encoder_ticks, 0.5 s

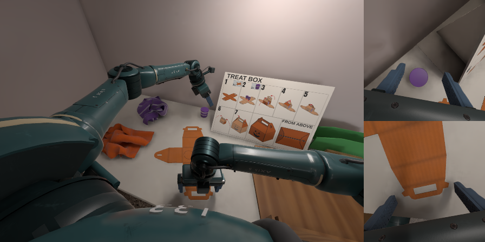R joints 80 -4 -101 102 -102 82 -106, 282 97 38, 1 -1 -100, 56 -83 1, 110. L joints 86 35 -93 49 -73 58 -32, 685 263 117, 36 -33 -87, -67 -74 1, 72. Torso joints 336. Base. Camera 99 46 510, 62 41 -67, 55 -84 0
2959,2006,894,3211,884,2984,842,110,3026,2443,988,2610,1216,2708,1679,72,336,0,0,2048

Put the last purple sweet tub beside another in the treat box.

2959,2006,894,3211,885,2984,841,110,2992,2427,988,2581,1209,2671,1674,72,336,0,0,2048
